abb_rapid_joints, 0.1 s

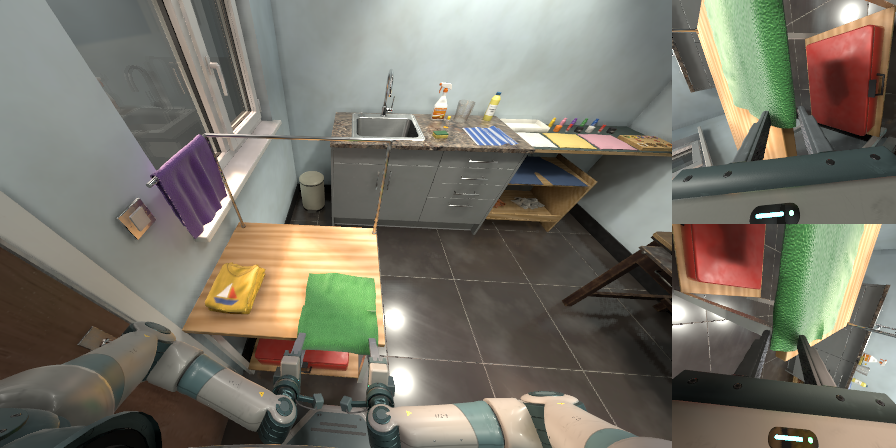R joints 19 30 -99 112 -37 -89 11, 372 -97 803, 79 0 -62, 62 0 79, 47. L joints 31 32 -115 114 -33 -93 23, 373 140 803, 79 0 -61, -61 1 -79, 46. Torso joints 902. Base. Head 4 45. Camera 134 6 1629, 70 5 -71, 7 -100 0
T_ROB_R: MoveAbsJ [19.0,29.6,-99.1,112.4,-37.2,-88.8,11.0], vmax, fine, tool0;
T_ROB_R: g_MoveTo 46.7;
T_ROB_L: MoveAbsJ [30.9,32.3,-115.1,114.4,-32.8,-93.2,22.9], vmax, fine, tool0;
T_ROB_L: g_MoveTo 46.5;
Set_torso [901.9];
Set_base [0.0,0.0,0.0];
Set_head [4.1,45.0];

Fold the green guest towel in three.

T_ROB_R: MoveAbsJ [19.3,29.8,-99.0,113.1,-36.9,-89.1,10.5], vmax, fine, tool0;
T_ROB_R: g_MoveTo 35.7;
T_ROB_L: MoveAbsJ [31.1,32.5,-115.0,115.2,-32.6,-93.5,22.4], vmax, fine, tool0;
T_ROB_L: g_MoveTo 36.5;
Set_head [4.1,45.1];
